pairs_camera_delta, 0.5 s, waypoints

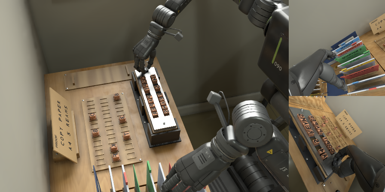R 6 -114 1328, -1 66 75, -74 50 -44, 16, tips 15 32 124, 24 62 125, 6 63 125, -10 40 64, -21 39 58. L 102 199 746, 0 66 75, 93 -28 25, 96, tips 15 12 123, 21 -106 124, 4 -106 125, -13 -107 122, -28 -104 102. Base. Camera 1015, 1 -66 -75

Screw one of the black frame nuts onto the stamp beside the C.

R: position x=+0 y=+0 z=-1 rotation rx=-0.4 ry=+23.2 rz=+26.0 grip=-16 thumb thumb_x=+5 thumb_y=+36 thumb_z=-17 index index_x=-3 index_y=-20 index_z=-8 middle middle_x=-1 middle_y=-19 middle_z=-10 ring ring_x=+0 ring_y=+0 ring_z=-6 little little_x=+0 little_y=+1 little_z=-4 | L: position x=+0 y=+0 z=+0
